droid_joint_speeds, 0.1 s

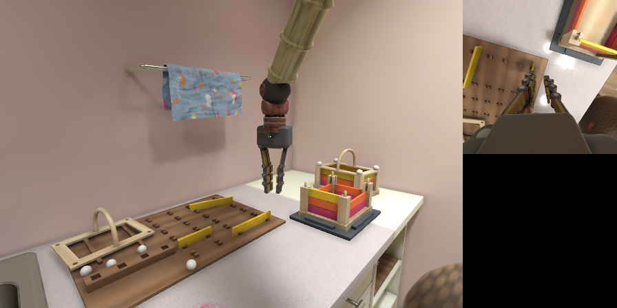R joints 20 19 31 85 -1 44 46, 591 -207 126, 0 -1 -100, -91 -41 0, 18. Torso joints 329. Base. Camera 115 313 351, 78 -60 -18, -61 -79 -1

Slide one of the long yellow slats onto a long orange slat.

[-0.28, 0.10, 0.11, 0.01, -0.04, -0.25, 0.91, 0.86, 0.000, 0.000, 0.000, 0.00]
